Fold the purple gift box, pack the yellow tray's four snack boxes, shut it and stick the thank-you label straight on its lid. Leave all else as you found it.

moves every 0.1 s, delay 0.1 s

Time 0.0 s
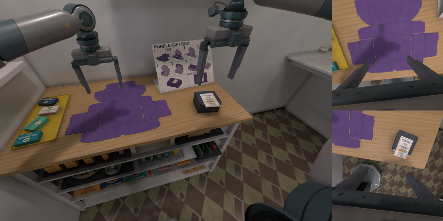C542 R546563362500600500596500529128e621510323 L431583376500600500596500529128e387528305

R499499499 L499499498
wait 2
Re499498502 L500500499e501500502
Le501500502
R500499498
R500500498e500496503 Le500498502
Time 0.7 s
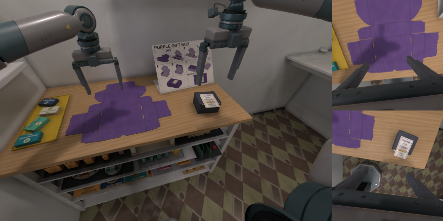C542 R546565362500600500596500529128e621510323 L432585376500600500596500529128e386529305

Re500494503 Le500496502
Re500492503 Le499494502
Re500491503 Le499495502
Re500491504 Le499494502
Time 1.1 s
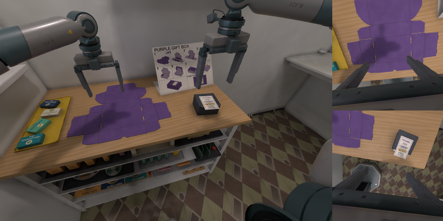C542 R546569362500600500596500529128e622512324 L432589376500600500596500529128e386532305

Re500490504 Le499493502
Re501489504 Le499492502
Re501488504 Le499492502
Re501487504 Le499492502
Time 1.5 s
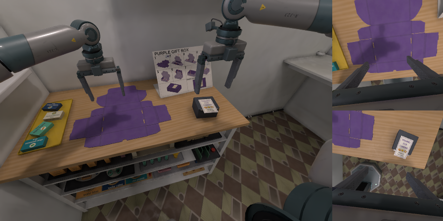C542 R546575362500600500596500529128e622515324 L432595376500600500596500529128e385535305

R499500498e500486505 Le499491502
Re500485505 Le499490502
Re500485505 Le499490502
Re500485505 Le499490502
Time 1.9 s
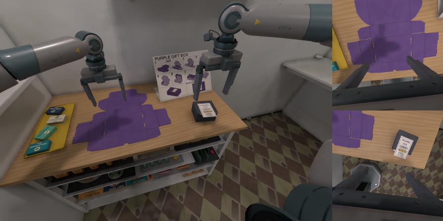C542 R546584361500600500596500529128e623518325 L432604376500600500596500529128e384540305

Re500485505 Le500490502
Re500485505 Le500490502
Re499485505 Le500489502
Re499485505 Le501490502
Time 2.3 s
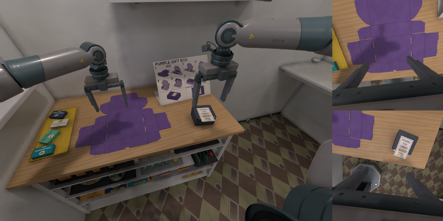C542 R546593361500600500596500529128e624522326 L432613376500600500596500529128e383544306

Re499485505 Le501490502
Re498485506 Le501490502
Re498484506 Le502490502
Re498484506 Le502489502
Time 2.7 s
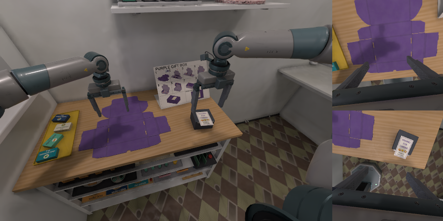C542 R546602361500600500596500529128e624525328 L432622376500600500596500529128e383549306

Re497484506 Le502489502
Re497484506 Le503490502
Re497484506 Le503490502
Re497484506 Le503489502
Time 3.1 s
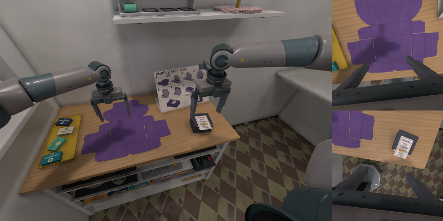C542 R546611361500600499596500529128e624529329 L432631376500600500596500529128e383554306

Re496484506 Le503489502
Re496485506 Le503490501
Re496486506 Le504491501
Re496486506 Le504491501
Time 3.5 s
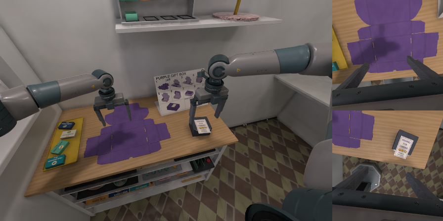C542 R546619361500600499596500529128e623532330 L432639376500600500596500529128e384559306

R499498499e496486506 Le504491501
Re495486506 Le505491501
Re495486506 Le505491501
Re495486506 Le505491501
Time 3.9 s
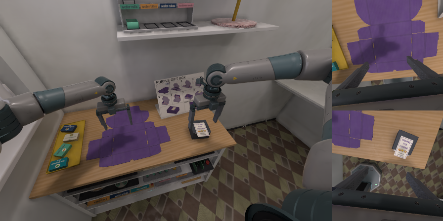C542 R546627361500600499596500529128e622535332 L432647376500600500596500529128e385564306

Re495487506 Le505491501
Re495487506 Le506491501
Re495489505 Le506492501
R500498499e496491505 L500498498e505494501
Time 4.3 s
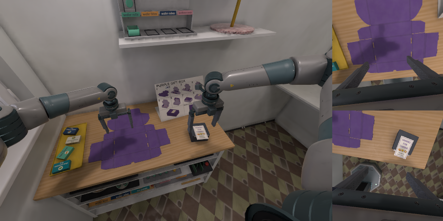C542 R546635361500600500596500529128e621539333 L432655376500600500596500529128e386568306

Re496493504 Le504497500
hold
R499498498e496495503 Le504498501
R499498498
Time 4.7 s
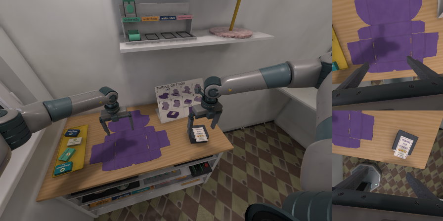C542 R546639361500600500596500529128e621540334 L432659376500600500596500529128e386570306

Re497497503 Le504498502
hold
hold
hold
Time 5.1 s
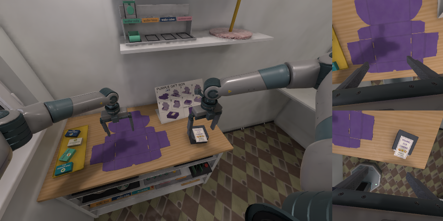C542 R546640361500600500596500529128e621541334 L432660376500600500596500529128e387571306

hold
R482499491497505506460 L513502497501494491460
R462500482492511513460 L529504497501486481460
R436497469484521521462e492514508 L548503496500475467460
R416492462477528527500e490517510 L560495499499466457460
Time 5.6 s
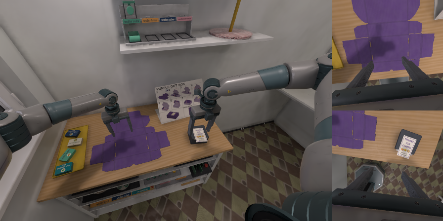C542 R539640358491599495597510522088e619543335 L437661375512599501592488538074e384576303

R405482460472534530500e489521510 L560482503496459450460
R403473462468537530500e490525509 L554468509492456447460
R406465469464540528500e489528509 L540454516487455446470
R410458476461541525500e488527509 L526444523483455446500
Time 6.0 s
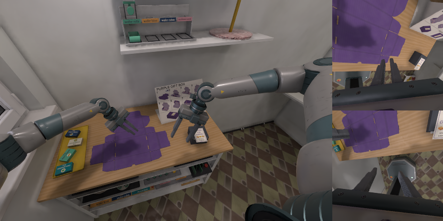C542 R509635345454585475588541476072e616551338 L458656377560579513547452574000e376591292

R416455486458542523500e485529509 L507438529480455445500
R421453495456542521500 L490436534477455445500
R427454505454542518500 L471437538474457444500
R433457514452541516500 L456441541471458444500
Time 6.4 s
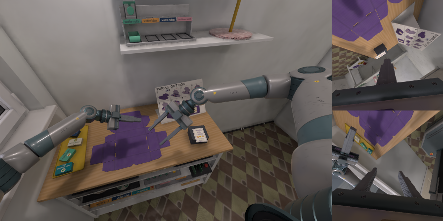C542 R480621341422556472553534422072e611558342 L460636387584538538474466590000e372604280

R441463522450541514500 L441449542469460443500
R447471529449541512500 L430457542468461443500
R454481534448542510500 L420470539468462442500
R461492536448541508500 L413482536467463442500
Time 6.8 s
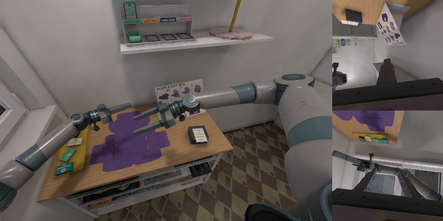C542 R461609349405531489507485401072e604565345 L442620402572505569433529568000e370612272

R467506536447541507500 L409497530467463442500
R473517535447541505500 L409509524467464442500
R480530531447541503500e466527509 L412524515467464443500
R486541525448541500500e464528508 L418536506467465443500
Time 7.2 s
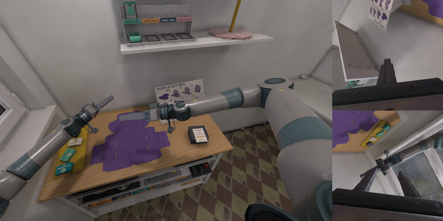C542 R449611362405525517469431435072e594572349 L412619412538500592455587519000e367612266

R492553515449541498500e461531506 L427547495466465444500
R497560505450541496500 L437555485466465446500
R503566491451541493500 L450561474466465448500
R508569479453541490500 L464564464466465450500e496499495
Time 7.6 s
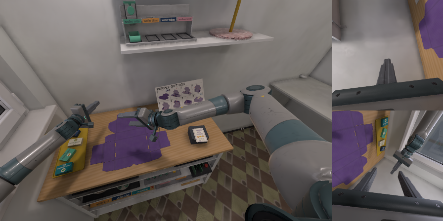C542 R446628367419545539453412504072e582582350 L387635411506524597519595475000e362609263

R513569465455540487500 L478565453465464452500e499503495
R518568453458539484500 L493563443465465454500
R522562441460538481500e449527496 L508558434464465457500
R526556430463537478500e447527493 L520551427463466460500
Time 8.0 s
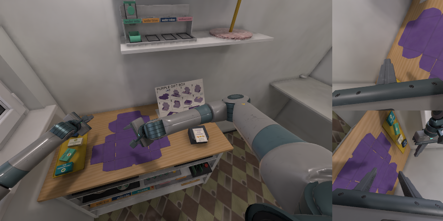C542 R450652356447576538459438567072e566592350 L380657395493561579577553465000e362610259

R529546421466535475500e446525491 L532540420461467463500
R532536417469531473500 L542531414460468466500
R529523426475525475500 L549518409459470470500
R524512441482518479500 L553507409460473473500e504503503
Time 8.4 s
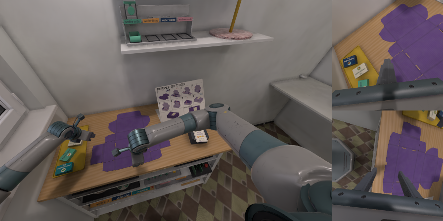C542 R460668330483597517481480596072e549601346 L390671369503590543599503489000e363613258

R516505463489510487500 L548498420464478479500
L538493437471484485500
L524493461482491492500
L513495481491496496500
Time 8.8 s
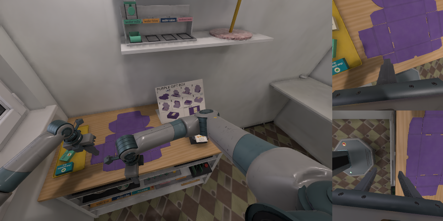C542 R464670318499600505491495599072e544604345 L405671343518598509596480517000e363613258

R501499500500500499500
hold
hold
R501499499
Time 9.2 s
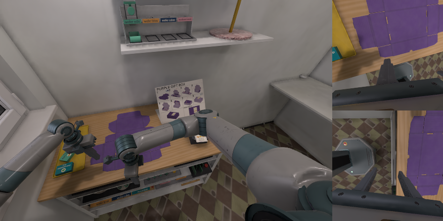C542 R464670318500600505491495599072e544604344 L406671340520598504596479520000e363613258

hold
hold
R503499498 L502498499
L502498499
hold
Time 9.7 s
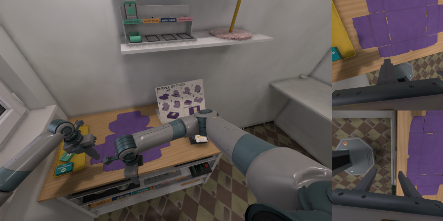C542 R465670318500600505491495599072e544604344 L406670340521598504596479520000e363613258

hold
hold
B503498500
B510491502
B520482504
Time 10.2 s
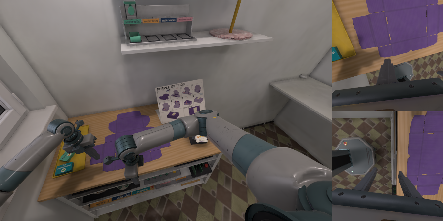C542 R465670318500600505491495599072e545604347 L407670341521598505596479520000e364613260

B530473506
B538466506
L503500503 B543462507
R501499500 B545461508
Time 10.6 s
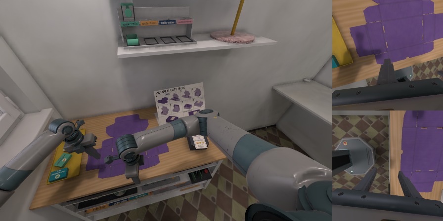C542 R465670319500600505491495599072e546604349 L407670342521598504596479520000e365614262

B544462508
B541465507
B534470506
L500498497500500500500 B525478505
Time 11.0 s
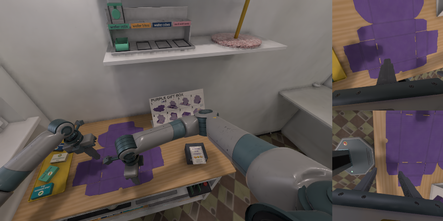C543 R465670317500600505491495599072e544604346 L406670340520598504596479520000e364613259

B515487503
hold
hold
L499499497
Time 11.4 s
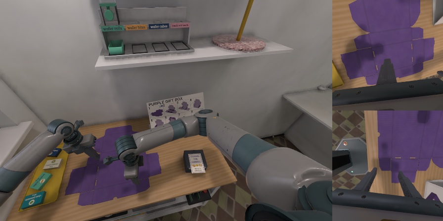C543 R465670317500600505491495599072e543604343 L406670339520598504596479520000e362613256

hold
hold
hold
hold
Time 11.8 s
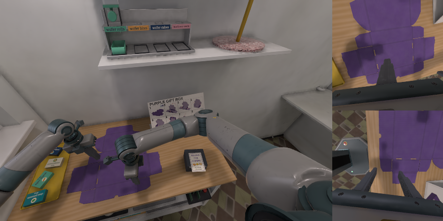C542 R465670318500600505491495599072e544604345 L407670341521598504596479520000e363613259

hold
hold
R490509495 L505502499502500494500
R478520491 L511508501503500487500
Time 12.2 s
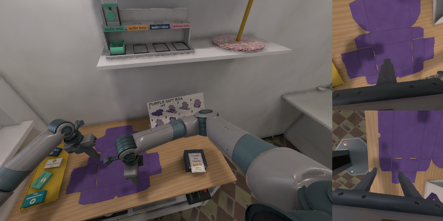C542 R465670318500600505491495599072e543604344 L407670341521598504596479520000e363614258

R461538485 L517516503505500478500
R450550480 L522523503507499470500
R445559478501499501500 L527531504508499466500
R449559479 L530539504508499466500
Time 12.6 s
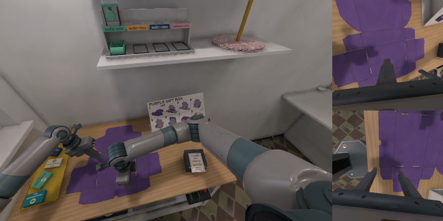C542 R451683313501600505491496599072e528612336 L412676341546588509587453518000e365621250

R466551485 L531547504507499473500
R484540493499500502500 L528551503505499481500
R496529499 L520547502503499490500
R501521501499500501500 L511539501
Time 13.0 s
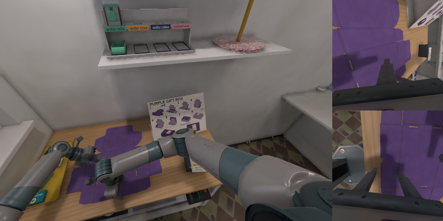C542 R441700309500600505490496599072e522619328 L422692343570569515568428515000e376631249

R501512500 L505530498
L502523496
L501517495
L501514496
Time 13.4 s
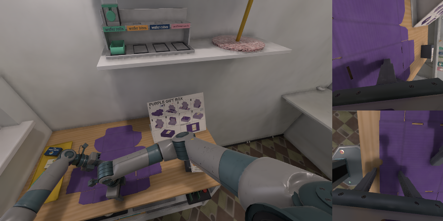C542 R440704309500600504490496599072e521620327 L423702343572567516566426514000e379634250

L501514496
hold
hold
hold
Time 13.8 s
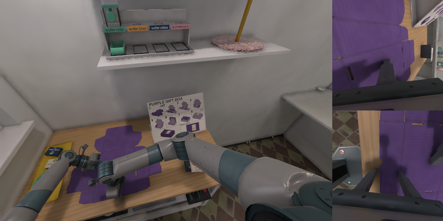C542 R439704310500600504490496599072e520620328 L423702344573566517565425513000e379634251

R499502504 L501512495
R498501509
R497501512 L502512494
R497501512500500501500 L502512493
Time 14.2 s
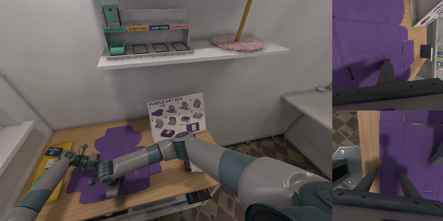C542 R439704311500600503490497599073e520620328 L423702344573566517565425513000e379634251

R498501510500500506500e512498507
R499500508500500512500
R499499507500500518500
R500498507500500521500
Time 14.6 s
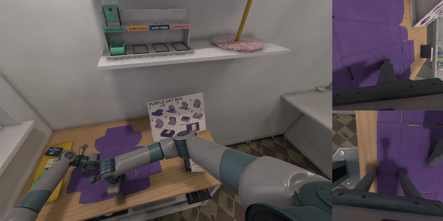C542 R439704313492600502489497599073e527620331 L423702344573566518565425513000e379635251

R500497507501500520500
R500497507502499517500
R498497507504493511500
R496497508507486505500
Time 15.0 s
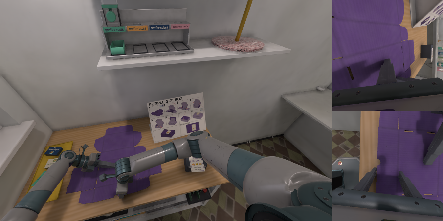C542 R438703312471596501489495599074e540624331 L423702344573566518565425513000e379635251

R495495507512486497500
R496491506516491492500
R497488507518498487500
R498483509517504485500
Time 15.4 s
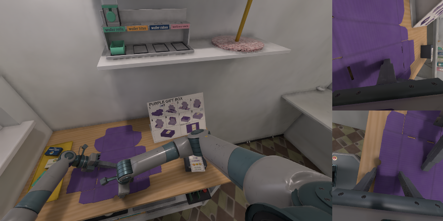C542 R438701313474596508475485596074e533620332 L423702344573566518565425513000e379635251

R498479512513507485500
R498476515509508486500
R497473522505507491500
R495473528501504495500
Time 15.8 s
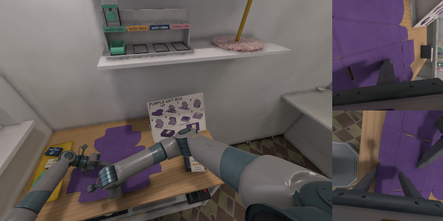C542 R437695314492598520477479595075e520616331 L423702344573566518565425513000e379635251

R493478537497502498500e496478514
R491486544496501499500e498479514
R491494546
R491500545
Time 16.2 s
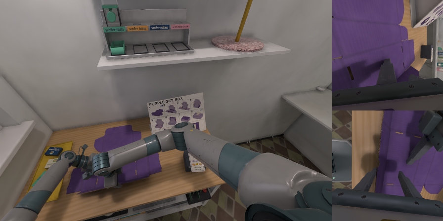C542 R435689325497599516478484596073e519610335 L423702344573566518565425513000e379635250

R492508542
R493516538503501501500
R495523531504501501500
R497526523504500501500
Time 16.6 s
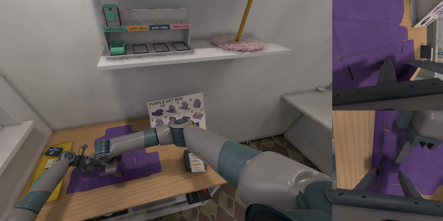C542 R432692338496599515479484596073e517609335 L423702344573566518565425513000e379635250

R498522515504500501500
R500519510505500501500
R502507502504501500500
R507495490503502500500
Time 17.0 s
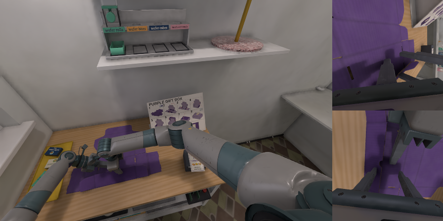C542 R430695342496599516478483596073e515610335 L422702345572567519565426513000e378635251

R522490471504508502500e522507505
R540489456506517505500e538516504
R559496457508528509500e554527500
R570504468508537512500
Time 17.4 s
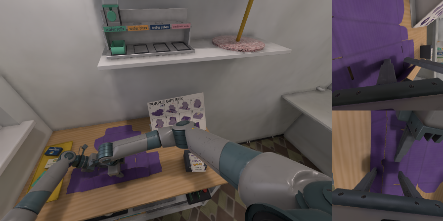C542 R439692331495598521490479597072e527614335 L423702343573566518565425514000e379635249

R572510481507542514500
R568512489506545515500
R561512492505545516500
R553511493503545517500
